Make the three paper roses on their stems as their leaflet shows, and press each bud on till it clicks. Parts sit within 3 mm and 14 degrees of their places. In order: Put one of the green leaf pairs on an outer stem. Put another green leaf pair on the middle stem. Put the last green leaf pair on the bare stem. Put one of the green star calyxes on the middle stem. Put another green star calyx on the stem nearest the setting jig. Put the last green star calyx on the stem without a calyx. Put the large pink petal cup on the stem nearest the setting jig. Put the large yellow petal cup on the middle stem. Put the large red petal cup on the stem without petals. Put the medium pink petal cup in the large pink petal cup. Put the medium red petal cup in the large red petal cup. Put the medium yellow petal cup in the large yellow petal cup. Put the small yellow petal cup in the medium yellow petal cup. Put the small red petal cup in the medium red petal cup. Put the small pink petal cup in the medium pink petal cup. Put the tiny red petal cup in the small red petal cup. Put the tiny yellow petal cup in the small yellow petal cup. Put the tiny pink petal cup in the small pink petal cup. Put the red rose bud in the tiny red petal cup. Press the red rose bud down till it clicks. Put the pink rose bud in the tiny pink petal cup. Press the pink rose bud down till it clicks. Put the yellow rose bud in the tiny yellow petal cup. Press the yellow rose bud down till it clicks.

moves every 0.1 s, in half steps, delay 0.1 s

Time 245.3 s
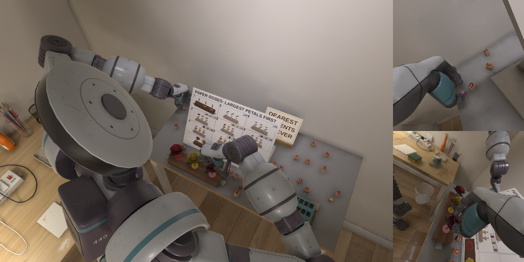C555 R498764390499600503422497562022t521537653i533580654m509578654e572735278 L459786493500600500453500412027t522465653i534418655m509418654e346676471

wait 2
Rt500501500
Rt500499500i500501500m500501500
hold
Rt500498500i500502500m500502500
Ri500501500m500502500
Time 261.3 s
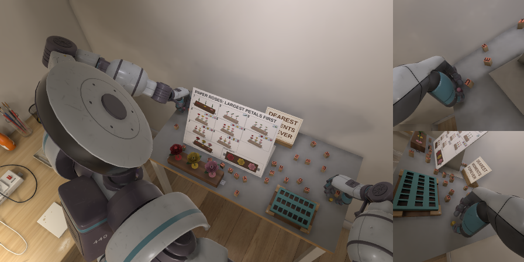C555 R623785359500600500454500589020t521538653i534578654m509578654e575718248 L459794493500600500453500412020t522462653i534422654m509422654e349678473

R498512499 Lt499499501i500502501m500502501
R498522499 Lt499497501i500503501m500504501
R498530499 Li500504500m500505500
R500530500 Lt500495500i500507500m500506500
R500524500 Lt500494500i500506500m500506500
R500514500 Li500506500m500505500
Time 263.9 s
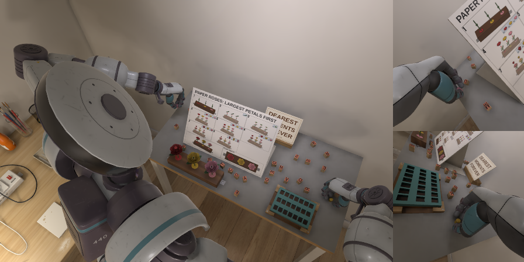C555 R623792359500600500454500589020t521538653i534578654m509578654e574721249 L453770477500600501422501437003t521454653i533431655m509431654e327674458

L486478412498554499500t500492497e460498462
L497484409497556501500
L509486413497556501500
L520490416497554501500
L532492424496554501500
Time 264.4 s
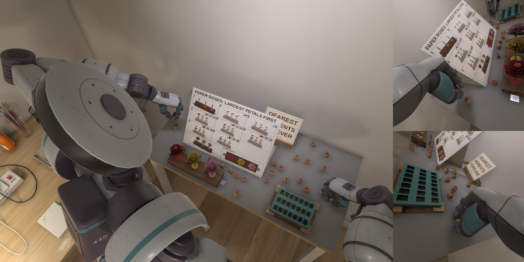C555 R623792359500600500454500589020t521538653i534578654m509578654e574721249 L452765455500600502402500480003t521454653i533432654m509431654e319673451

L546494433496554501500
L559494441498552499500
L568494444498554499500
L571494443497556501500
L569494440497556501500
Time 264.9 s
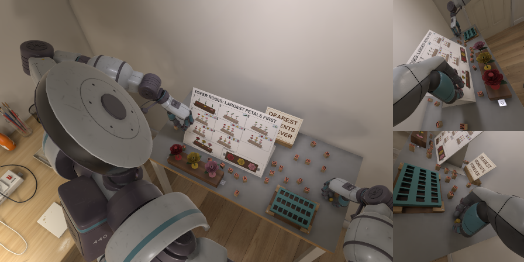C555 R623792359501600500454500589020t521538653i534578654m509578654e574721249 L465763438500600501404500528003t521454653i533432654m509431654e332674462

L567494435498556499500e610504564
L562492429498556499500
L559492426500554500500
L554494421499552502500
L554494416499550502500e634504540
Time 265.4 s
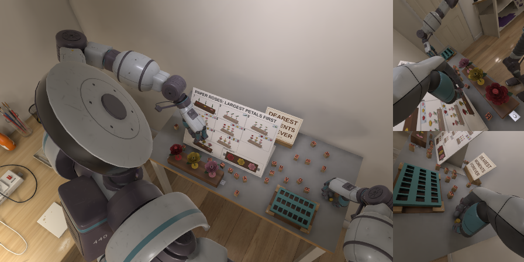C555 R623792359501600500454500589020t521538653i534578654m509578654e574721249 L482761421500600501429500570003t521454653i533432654m509431654e361676478

L550494413498548499500e635504530
L548496408498546499500e638506522
L543498411500540500500e632510514
L536500419500532500500e620510506
L525504441498522499500
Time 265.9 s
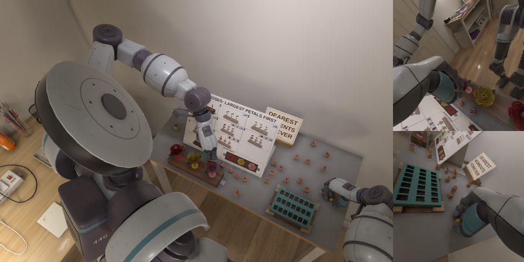C555 R623792359500600500454500589020t521538653i534578654m509578654e574721249 L494760399500600501462499592003t521454653i533432654m509431654e396677486

L514508462498512499500t500493498i500503499
L505510485m500504498
L499510496500502500500t499495499i500502500m500503499
L500508500
hold
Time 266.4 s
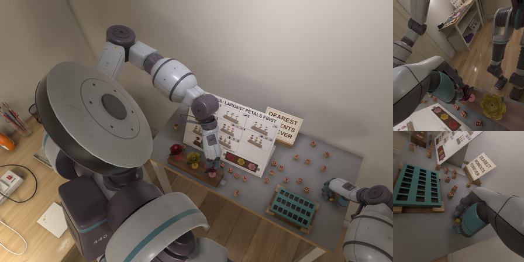C555 R623792359501600500454500589020t521538653i534578654m509578654e574721249 L497762392500600500470499595003t521455653i534432655m509431655e409680486

hold
hold
hold
L497502501
L499506502
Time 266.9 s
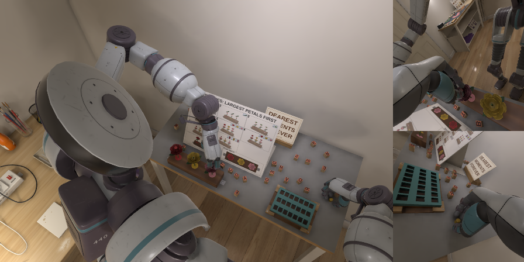C555 R623792359500600500454500589020t521538653i534578654m509578654e574721249 L497762392500600500470499595003t521455653i534432655m509431655e409680486

L500510500
L500510500
L500508500
L500506500
L500504500
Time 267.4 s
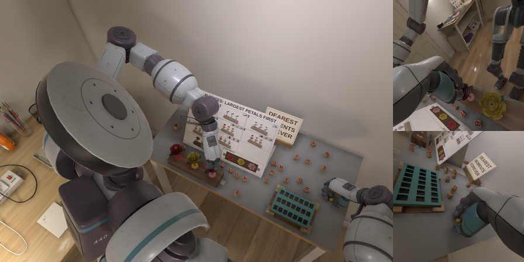C555 R623792359500600500454500589020t521538653i534578654m509578654e574721249 L497764392500600500470499595003t521455653i534432655m509431655e409681486

hold
hold
Rt500502500i500499500m500499500 Lt500495499
Rt500505500i500496500m500495500 Lt500498500i500501500m500501500
Lt500501500i500499500m500499500
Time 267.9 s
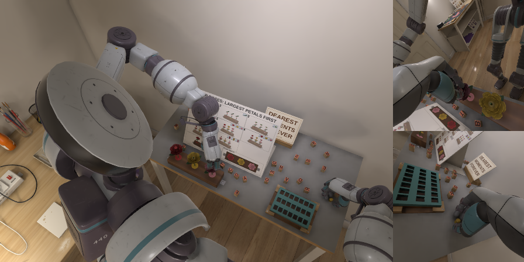C555 R623792359500600500454500589018t521539653i534578654m509577654e574721249 L497765392500600500470499595003t521455653i534432655m509431655e409681486

Rt500505500i500496500m500495500
Rt500504500i500496500m500495500 Lt500501500i500499500m500499500
Rt500504500i500496500m500495500 Lt500501500i500498500m500499500
Rt499500500i500495500m500498500 Lt500503500i500496500m500497500
Rt500499500i499495500m500501500 Lt500504500i500494500m500495500
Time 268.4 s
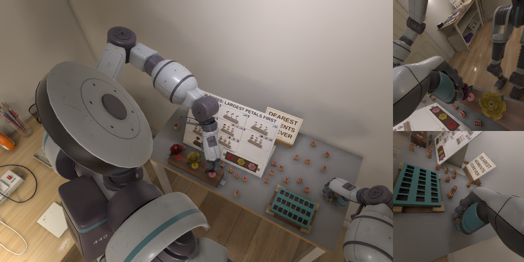C555 R623792359500600500454500589006t522544654i534571654m510570655e574721249 L497765392500600500470499595007t521457653i534430655m509429655e409681486

Ri499495500 Lm500495500
Rt500503500i499500500m499498500 Lt500501500m500497500
Rt500507498i500499499m499496499
Rt501508498 Li499500500
Ri500498499 Lm500501500
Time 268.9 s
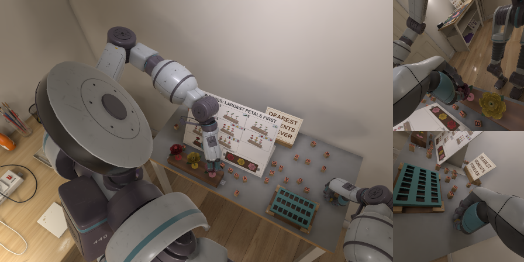C555 R623792359500600500454500589004t521545653i534568654m509570655e574721249 L497765392500600500470499595015t521460653i534424655m509424655e409681486

Rt500506498i499498499m500496498 L500498500
Ri499497499 L500494500
L501490498
L501486496
L505486491
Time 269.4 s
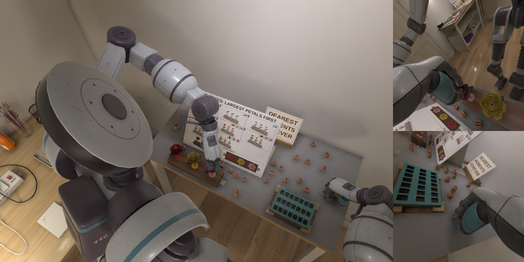C555 R623792359500600500454500589003t522545653i533568654m509570655e574721249 L497763392500600500470499595015t521460653i533424655m509425655e409681486

L507488483
L512496476e528494498
L512500475e530496497
L510504482e521502498
L502508492e508506500
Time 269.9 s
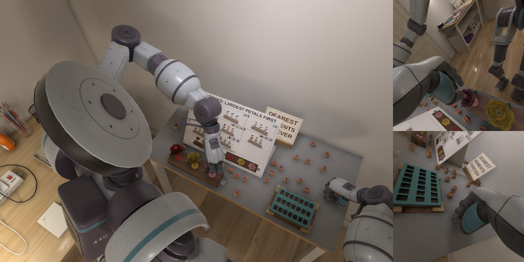C555 R623792359501600500454500589003t522545653i533567654m509570655e574721249 L499762387500600501470499595015t521460653i533424655m509425655e414680485

L498510499e500506500
Rt499507498m500496498 L499512502t501500500e498504499
Rt499506498 L499516502t501500500
L499520502
Ri500498500
